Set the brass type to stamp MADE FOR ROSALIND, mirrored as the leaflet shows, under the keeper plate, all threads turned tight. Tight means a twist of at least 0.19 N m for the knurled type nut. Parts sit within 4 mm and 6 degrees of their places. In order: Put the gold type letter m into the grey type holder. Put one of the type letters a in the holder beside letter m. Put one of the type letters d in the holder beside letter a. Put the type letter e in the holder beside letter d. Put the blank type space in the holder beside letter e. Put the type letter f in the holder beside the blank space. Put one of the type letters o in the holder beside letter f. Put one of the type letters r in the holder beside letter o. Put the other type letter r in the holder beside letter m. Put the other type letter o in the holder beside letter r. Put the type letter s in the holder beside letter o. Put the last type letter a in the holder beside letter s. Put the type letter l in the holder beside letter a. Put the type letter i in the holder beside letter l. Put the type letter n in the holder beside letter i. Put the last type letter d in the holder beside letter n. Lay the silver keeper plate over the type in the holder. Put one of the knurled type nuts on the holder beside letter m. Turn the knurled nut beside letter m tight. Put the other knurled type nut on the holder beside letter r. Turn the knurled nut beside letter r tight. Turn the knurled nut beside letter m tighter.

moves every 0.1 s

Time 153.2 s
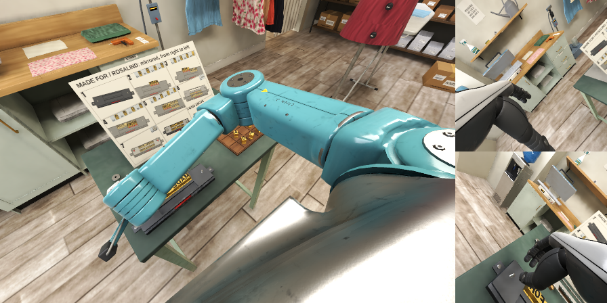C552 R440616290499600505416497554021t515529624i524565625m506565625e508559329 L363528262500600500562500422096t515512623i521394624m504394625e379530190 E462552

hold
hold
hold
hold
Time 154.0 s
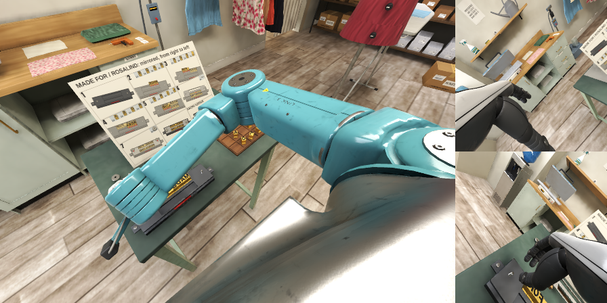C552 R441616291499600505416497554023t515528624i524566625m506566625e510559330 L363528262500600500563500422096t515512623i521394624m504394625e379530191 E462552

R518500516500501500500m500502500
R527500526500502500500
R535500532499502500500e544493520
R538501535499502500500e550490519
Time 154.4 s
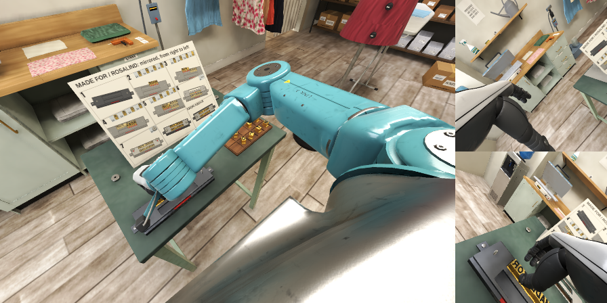C552 R453616303499600504418497556026t515527624i524567625m506567625e523558337 L363528262500600500562500422096t515512623i521394624m504394625e379529190 E462552

R539500536499502499500e554490515
R538500536500503499500e555490511
R539501536500503499500e556490506
R539501536e558490501
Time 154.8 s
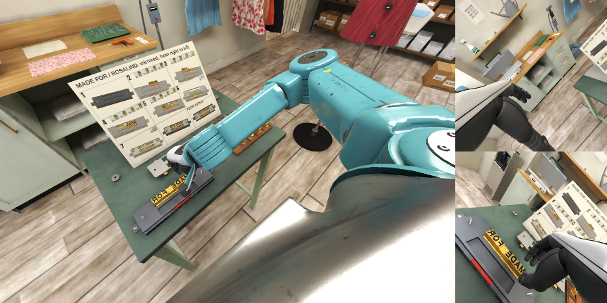C552 R470616319500600503420498559026t515527624i524567625m506567625e547554342 L363528262500600500563500422096t515512623i521394624m504394625e379530190 E462552

R539500537499502500500e557489496
R539500537499503500500e555490491
R539500536499503500500e552489487
R538500536500502500500
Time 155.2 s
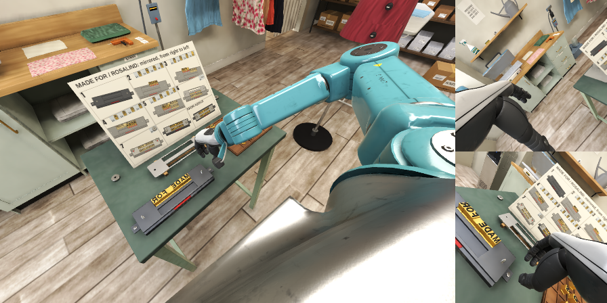C552 R486616335499600502422498562026t515527624i524567625m506567625e571549339 L363528262500600500562500422096t515512623i521394624m504394625e379529190 E462552

R538500536500502500500
R539500536499503499500
R539500536
R539500536500502500500
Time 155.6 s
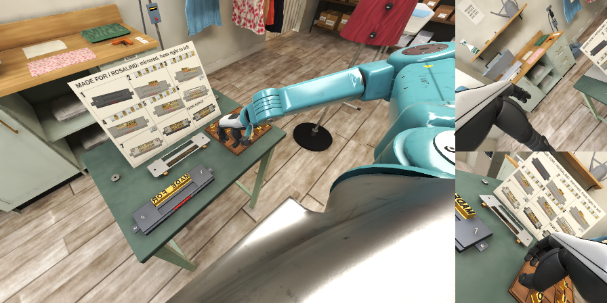C552 R503616351500600501424499565026t515527624i524567625m506567625e589545331 L363528262500600500562500422096t515512623i521394624m504394625e379530190 E462552

R539500537500503500500
R539500537499503500500
R538500536499503500500
R538500536
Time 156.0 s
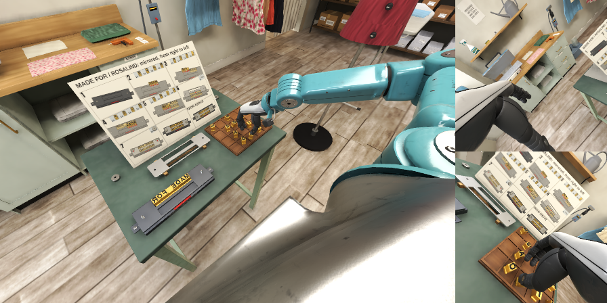C552 R519616367500600500426500568026t515527624i524567625m506567625e600544323 L363528262500600500563500422096t515512623i521394624m504394625e379530190 E462552

R539500536500502499500
R538500536500502499500
R534500531500502500500
R527500525500502500500
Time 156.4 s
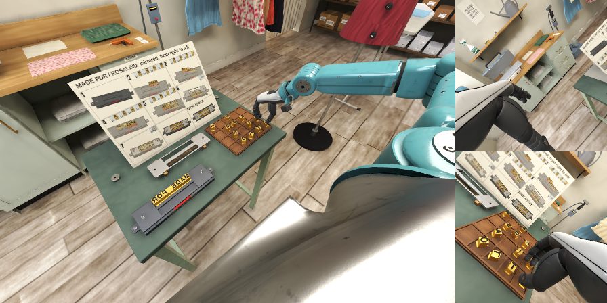C552 R535616381500600500429500570026t515527624i524567625m506567625e603543320 L363528262500600500563500422096t515512623i521394624m504394625e379530190 E462552

R517501516
R507502507
R502502502
R500503500
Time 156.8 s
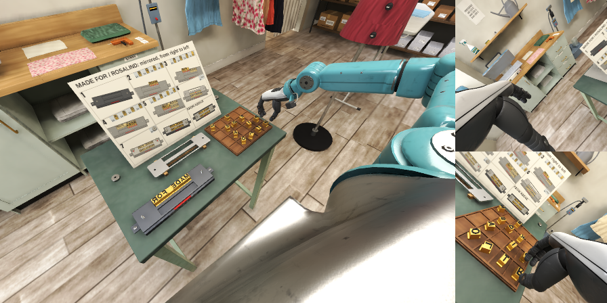C552 R538617384500600500429500570026t515527624i524567625m506567625e603543320 L363528262500600500563500422096t515512623i521394624m504394625e379530190 E462552

R500503500
hold
hold
hold
R500503500
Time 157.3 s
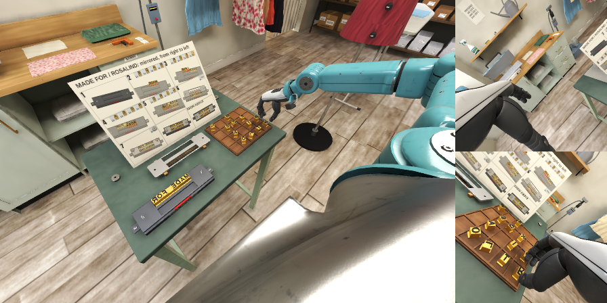C552 R538618384500600500429500570026t515527624i524567625m506567625e602543320 L363528262500600500563500422096t515512623i521394624m504394625e379530191 E462552

R500506500
R500511500
R500515501500501500500
R501514501
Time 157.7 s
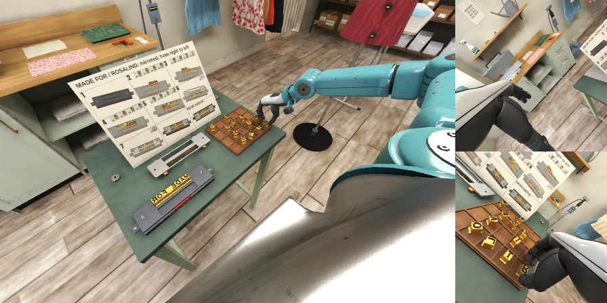C552 R538623385500600500429500571026t515527624i524567625m506567625e601544321 L363528262500600500563500422096t515512623i521394624m504394625e379530191 E462552

R500509501t500503500i500498500m500497500
R500506500t500505500i500496500m500495500
R500504500t500505500m500495500
Rt500504500i500496500m500495500
